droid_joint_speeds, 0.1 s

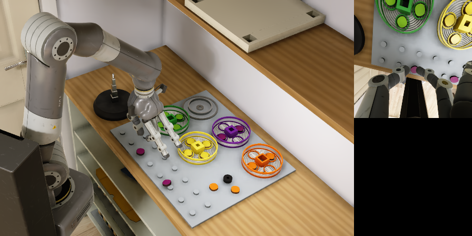R joints 45 4 27 129 -17 54 77, 420 -127 84, 1 0 -100, -31 -95 0, 15, tips 0 -21 176, 30 125 157, 0 18 178, -30 124 157. Torso joints 693. Base. Camera -702 -698 1283, 69 28 -67, 41 -91 4

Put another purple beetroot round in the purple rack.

[-0.03, -0.07, -0.06, 0.24, 0.00, -0.21, 0.69, 0.90, 0.000, 0.000, 0.000, 0.000, 0.000, 0.000, 0.000, 0.000, 0.000, 0.000, 0.000, 0.000, 0.000, 0.000, 0.000, 0.00]
